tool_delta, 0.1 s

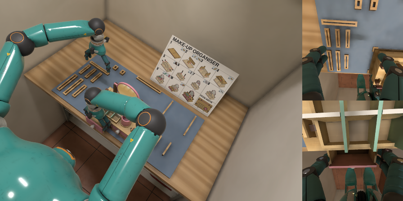R -101 945 449, 0 100 2, 83 1 -55, 98, tips 0 -58 146, 12 57 147, -12 56 146. L -130 855 739, -1 100 -1, 83 0 -56, 118, tips 0 68 145, 12 -67 147, -12 -67 147. Base. Camera 1020, 15 84 53, 98 -17 0

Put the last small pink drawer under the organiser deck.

R501500500500500500499t500498500i500502500m500502500 L500500500500500500501t500501500i500500500m500500500 B500500500
